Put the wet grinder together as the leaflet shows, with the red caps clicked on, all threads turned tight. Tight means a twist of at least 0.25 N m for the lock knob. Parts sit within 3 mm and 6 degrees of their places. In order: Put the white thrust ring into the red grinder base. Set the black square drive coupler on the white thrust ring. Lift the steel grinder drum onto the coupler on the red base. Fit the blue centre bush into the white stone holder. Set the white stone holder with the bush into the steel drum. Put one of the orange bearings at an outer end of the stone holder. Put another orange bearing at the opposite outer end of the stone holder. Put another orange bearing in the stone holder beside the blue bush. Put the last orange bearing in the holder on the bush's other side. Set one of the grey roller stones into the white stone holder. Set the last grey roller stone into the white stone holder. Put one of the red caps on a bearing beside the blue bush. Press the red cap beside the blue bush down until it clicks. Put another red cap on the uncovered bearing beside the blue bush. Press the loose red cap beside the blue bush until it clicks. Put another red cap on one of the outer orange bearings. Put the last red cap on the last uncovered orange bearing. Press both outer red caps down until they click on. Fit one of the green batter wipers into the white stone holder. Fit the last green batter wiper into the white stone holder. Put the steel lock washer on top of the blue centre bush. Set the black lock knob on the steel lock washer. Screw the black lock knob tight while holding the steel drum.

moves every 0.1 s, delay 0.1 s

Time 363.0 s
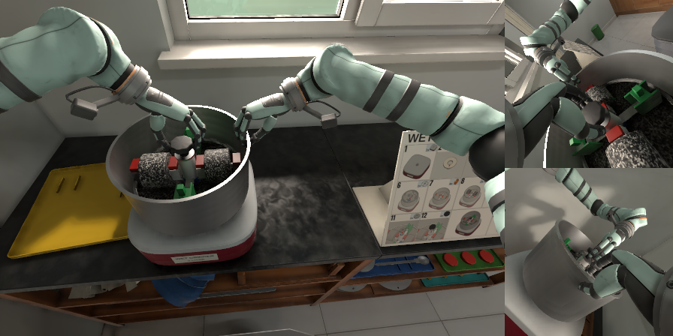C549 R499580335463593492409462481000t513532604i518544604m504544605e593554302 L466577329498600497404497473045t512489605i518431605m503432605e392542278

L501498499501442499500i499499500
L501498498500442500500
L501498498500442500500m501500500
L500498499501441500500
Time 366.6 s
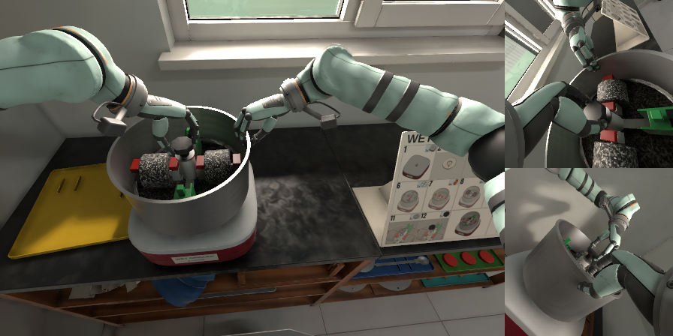C549 R499580336463593492409462481000t514532604i517544604m504544605e593555302 L466577329501600498425499434035t520484604i516435605m502438605e388530272

Lt500501500i500499500m500499500
L502497497t500501500i500499500
L501496498t500502500i500498500m500498500
L500491498t500502500i500498500m500498500
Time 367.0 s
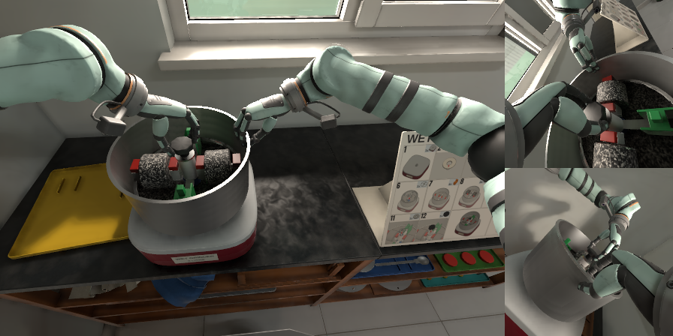C549 R499580336463593492409462481000t514532604i516544604m503544605e593555302 L466576329501600498425499434039t520486604i516433605m502436605e388530272

L500486498t499507500i500495500m500495500
L500483499t496508500i501494500m501493500
L500482499t495505500i501496500
Rt501514495 L500488499t495502500i501499500
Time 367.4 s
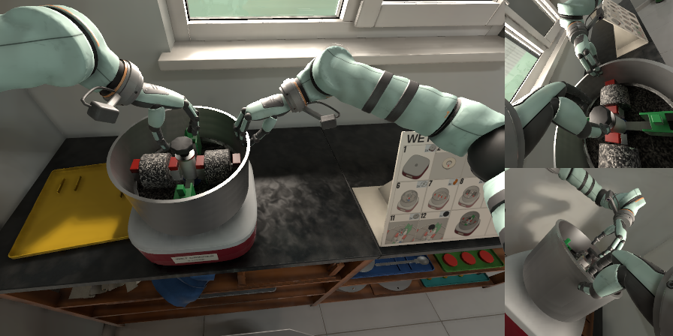C549 R499580336463593492409462481000t513532604i516544604m503544605e593555302 L466571329501600497424499435050t518492605i517428605m502430605e389528272

L500495499t496500500i501501500m501499500
hold
hold
R500497499t501510496i500495498m500494497 Lt499503500i500497500m500497500
R500496499t500504499i500498499m500498499e498505501 Lt499508500i500492500m500491500
